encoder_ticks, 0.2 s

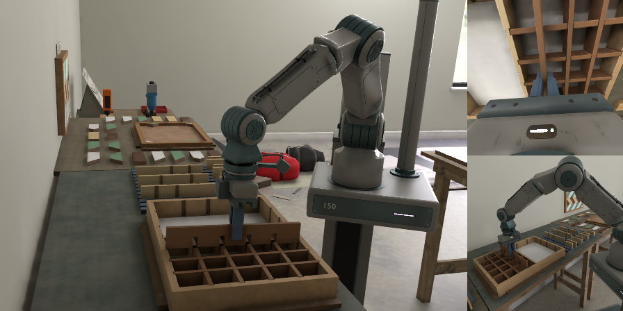R joints 5 44 -31 87 25 55 20, 585 -247 75, 1 -2 -100, 89 46 0, 9. Torso joints 487. Base. Camera 1538 -55 502, -94 -20 -26, -22 97 5
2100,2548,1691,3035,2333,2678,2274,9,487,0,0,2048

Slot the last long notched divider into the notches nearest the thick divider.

2101,2551,1694,3038,2335,2677,2273,0,487,0,0,2048
